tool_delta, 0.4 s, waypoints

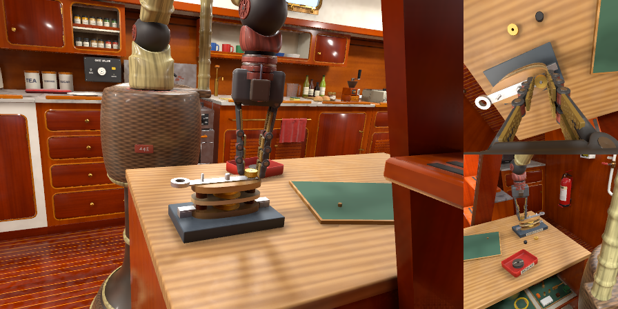R 48 172 595, 0 100 0, 100 0 5, 25. Base. Camera 285, 1 25 97, 100 -6 0

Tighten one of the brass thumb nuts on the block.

R500501499500500599490 B500500500
